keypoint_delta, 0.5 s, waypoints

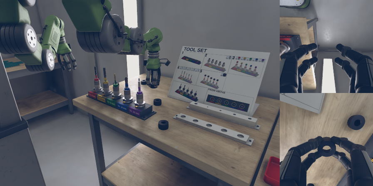R 65 346 973, 0 100 1, -36 1 -93, 16, tips 19 -15 146, 18 17 146, -18 18 147, -18 -17 146. L -439 265 1089, 9 99 10, -75 0 67, 42, tips 18 29 146, 18 -29 146, -18 -29 147, -18 29 147. Base. Camera 425, -1 38 93, 100 4 0

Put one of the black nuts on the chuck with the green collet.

R426446472482501485519500510t499517493i501476489m501474488r501523490 L500500500497500504504500498t500500500i500500500m500500500r500500500 B500500500
